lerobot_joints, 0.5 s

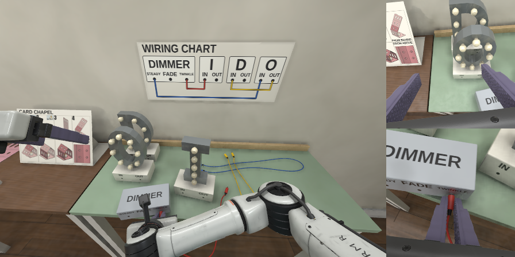R joints 62 -7 -103 98 -155 90 99, 388 131 35, 58 12 -81, 19 -98 0, 12. L joints 22 79 11 134 -106 92 45, 440 380 350, 67 6 -74, 9 -100 0, 111. Torso joints 400. Base. Head 2 34. Camera 157 3 588, 83 3 -56, 3 -100 0
{"right_j1.pos": 62.2, "right_j2.pos": -6.6, "right_j3.pos": -103.1, "right_j4.pos": 97.6, "right_j5.pos": -154.5, "right_j6.pos": 90.4, "right_j7.pos": 99.0, "right_grip.pos": 9, "left_j1.pos": 22.4, "left_j2.pos": 79.3, "left_j3.pos": 10.6, "left_j4.pos": 133.8, "left_j5.pos": -106.3, "left_j6.pos": 92.5, "left_j7.pos": 44.6, "left_grip.pos": 87, "t1.pos": 400.4, "forward.pos": 0.0, "left.pos": 0.0, "turn_left.pos": 0.0, "pan.pos": 2.0, "tilt.pos": 34.1}

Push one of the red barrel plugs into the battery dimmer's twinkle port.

{"right_j1.pos": 64.8, "right_j2.pos": -6.9, "right_j3.pos": -104.8, "right_j4.pos": 96.2, "right_j5.pos": -152.7, "right_j6.pos": 87.9, "right_j7.pos": 100.2, "right_grip.pos": 0, "left_j1.pos": 22.6, "left_j2.pos": 79.5, "left_j3.pos": 10.3, "left_j4.pos": 133.6, "left_j5.pos": -106.3, "left_j6.pos": 92.3, "left_j7.pos": 44.6, "left_grip.pos": 87, "t1.pos": 400.2, "forward.pos": 0.2, "left.pos": 0.1, "turn_left.pos": 0.0, "pan.pos": 1.9, "tilt.pos": 34.1}
